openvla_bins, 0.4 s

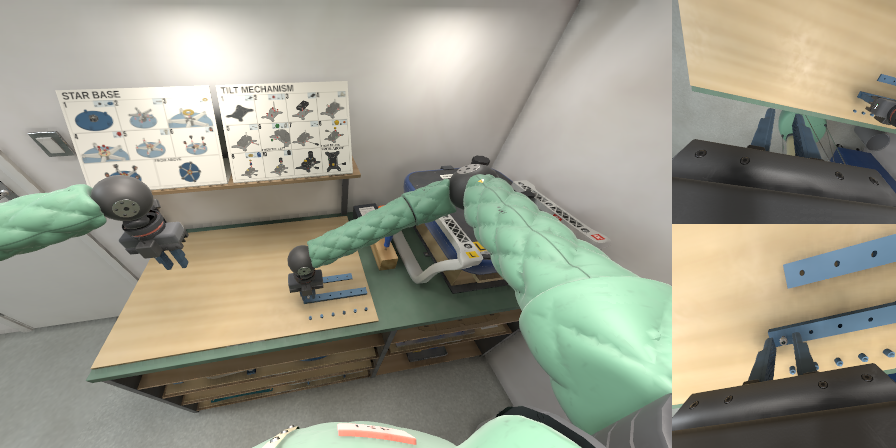R -100 259 811, 0 73 69, 99 -11 12, 24. L -413 102 579, 0 73 69, 99 -11 12, 26. Base. Head -6 43. Camera 1532, 0 -73 -69

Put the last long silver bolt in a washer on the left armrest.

128 128 127 128 128 128 1 128 128 128 128 128 128 60 128 128 128 128 128
